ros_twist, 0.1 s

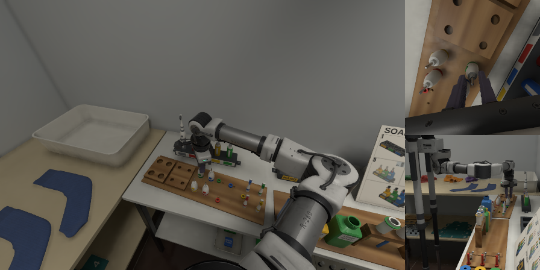R 693 108 867, 0 0 -100, 89 45 0, 22. Base. Camera 253 16 1427, 75 15 -65, 19 -98 0

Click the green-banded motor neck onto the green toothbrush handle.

twist: {linear: {x: 0.000, y: 0.000, z: 0.000}, angular: {x: 0.00, y: 0.00, z: 0.00}}
gripper: {position: 0.000}
cmd_vel: {linear: {x: 0.000, y: 0.000}, angular: {z: 0.00}}
